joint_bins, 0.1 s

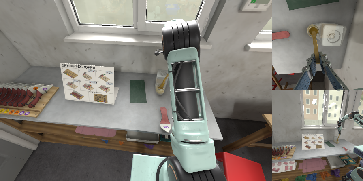R joints -13 49 -19 67 0 63 78, 669 -43 241, 6 -25 -97, 97 22 1, 13. Torso joints 408. Base. Head 6 49. Camera -2 143 761, 66 7 -75, 10 -99 0

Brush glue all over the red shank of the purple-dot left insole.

128 128 128 128 128 128 128 17 128 128 128 128 128 128
